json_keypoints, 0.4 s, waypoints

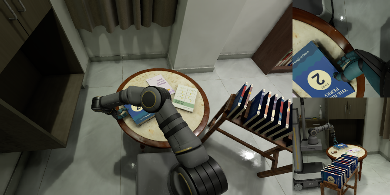R 451 257 510, 53 -72 -45, -26 36 -89, 27, tips 13 20 104, 20 59 106, 6 59 105. Base. Camera 14 156 1234, 60 -3 -80, -5 -100 0
{"arm": {"points": [388.3, 343.7, 563.7, 457.5, 248.5, 530.6, 445.2, 265.5, 489.0], "thumb": [12.6, 19.6, 104.3], "index": [19.8, 58.8, 105.7], "middle": [5.9, 58.9, 105.0]}, "base": [0.0, 0.0, 0.000]}

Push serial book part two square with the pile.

{"arm": {"points": [391.9, 335.1, 573.9, 466.3, 244.4, 540.1, 453.4, 260.1, 499.8], "thumb": [12.4, 19.9, 104.4], "index": [19.6, 58.6, 105.8], "middle": [5.0, 58.7, 105.1]}, "base": [-0.1, 0.1, 0.001]}
